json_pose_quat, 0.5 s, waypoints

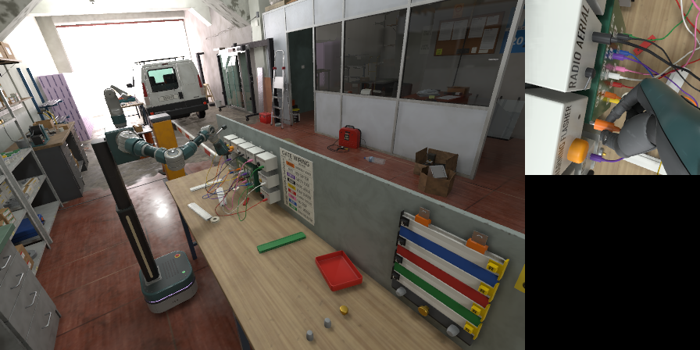R 642 -231 1169, 59 58 -56, 0 -70 -72, 3, tips 15 34 124, 16 59 126, 7 45 65, -10 43 58, -22 41 52. Base. Camera 80 -1814 1763, 40 80 -44, 86 -49 -11
{"arm": {"position": [0.642, -0.231, 1.169], "rotation": [0.370, -0.876, 0.122, -0.284], "gripper": 0.003, "thumb": [0.015, 0.034, 0.124], "index": [0.016, 0.059, 0.126], "middle": [0.007, 0.045, 0.065], "ring": [-0.010, 0.043, 0.058], "little": [-0.022, 0.041, 0.052]}, "base": [0.000, 0.000, 0.000]}

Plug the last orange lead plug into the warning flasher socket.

{"arm": {"position": [0.657, -0.232, 1.166], "rotation": [0.360, -0.890, 0.148, -0.240], "gripper": 0.000, "thumb": [0.016, 0.041, 0.122], "index": [0.017, 0.051, 0.123], "middle": [0.007, 0.045, 0.064], "little": [-0.021, 0.041, 0.052]}}
